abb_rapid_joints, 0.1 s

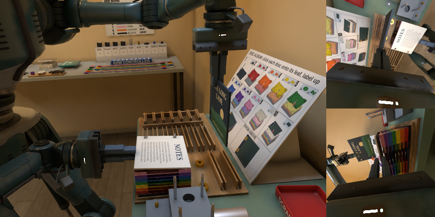R joints 30 27 -99 111 117 73 8, 368 18 95, 93 36 -6, -6 -1 -100, 8. L joints 86 22 -75 71 82 -101 -22, 559 123 256, 0 -1 -100, -93 -36 0, 3. Torso joints 405. Base. Camera 603 -435 421, -28 88 -39, 96 29 -5
T_ROB_R: MoveAbsJ [29.7,26.8,-98.8,111.2,116.5,73.0,8.5], vmax, fine, tool0;
T_ROB_R: g_MoveTo 8.2;
T_ROB_L: MoveAbsJ [86.2,21.9,-74.9,70.6,82.2,-101.4,-21.7], vmax, fine, tool0;
T_ROB_L: g_MoveTo 3.1;
Set_torso [404.6];
Set_base [0.0,0.0,0.0];

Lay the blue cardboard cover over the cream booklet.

T_ROB_R: MoveAbsJ [28.4,27.7,-99.5,112.6,115.0,74.0,8.2], vmax, fine, tool0;
T_ROB_R: g_MoveTo 9.1;
T_ROB_L: MoveAbsJ [86.3,21.9,-74.8,70.5,82.2,-101.4,-21.7], vmax, fine, tool0;
T_ROB_L: g_MoveTo 0.1;
Set_base [0.1,0.0,0.0];
